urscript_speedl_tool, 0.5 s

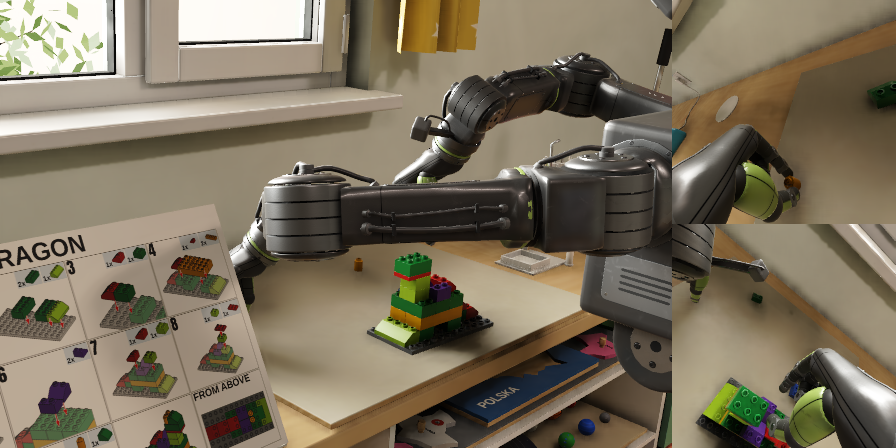R 147 392 1288, 10 99 -11, -69 15 71, 17, tips 16 24 124, 16 69 125, 7 43 73, -10 40 65, -22 39 58. L -140 527 1215, -1 100 1, 100 1 -8, 6, tips 15 -28 124, 17 -53 126, 6 -45 63, -10 -43 56, -22 -42 51. Base. Camera 558, 2 28 96, 100 -6 0

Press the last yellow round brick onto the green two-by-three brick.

speedl(in_tool([-0.126, 0.230, 0.040, -0.13, -0.02, -0.17]), a=5) # right
rq_move(186) # right
set_thumb([-0.002, -0.012, 0.000]) # right
set_index([-0.002, 0.011, 0.001]) # right
set_middle([0.000, 0.000, 0.003]) # right
set_ring([0.000, 0.000, 0.000]) # right
set_little([0.000, 0.000, 0.000]) # right
speedl(in_tool([0.027, 0.093, -0.104, 0.00, -0.01, 0.42]), a=5) # left
rq_move(255) # left
set_thumb([0.000, 0.000, 0.000]) # left
set_index([0.000, 0.000, 0.000]) # left
set_middle([0.000, 0.000, 0.000]) # left
set_ring([0.000, 0.000, 0.000]) # left
set_little([0.000, 0.000, 0.000]) # left
set_base([0.000, 0.000, 0.000])
